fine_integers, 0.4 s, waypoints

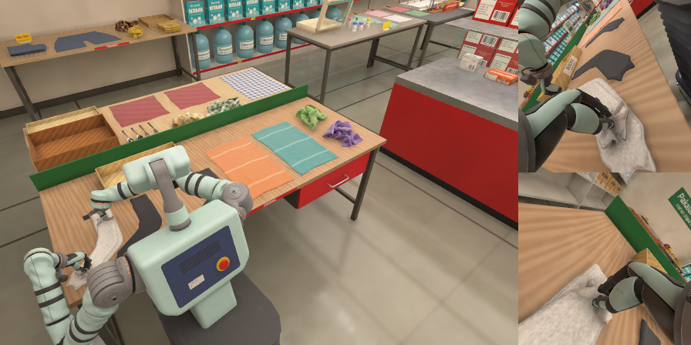R 637 147 773, 0 0 -100, 100 0 0, 0, tips 13 30 105, 18 41 105, 4 39 105. L 414 297 774, 0 0 -100, -48 88 0, 0, tips 14 -40 104, 19 -52 104, 4 -46 105. Base. Camera -524 226 1814, 59 -50 -64, -65 -76 0
63697,14659,77300,-22216,-22203,32,0,1255,2972,10506,1783,4065,10501,392,3897,10506,41401,29731,77413,7828,-30413,25,0,1401,-3957,10383,1852,-5209,10434,417,-4631,10491,0,0,0

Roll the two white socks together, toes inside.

63635,14553,76720,-22199,-22207,19,0,1686,6424,8654,1487,1872,9206,431,2873,9855,41287,29560,76813,7832,-30425,-2,0,1737,-6780,8699,1711,-3583,9807,424,-3543,9952,19,-3,0
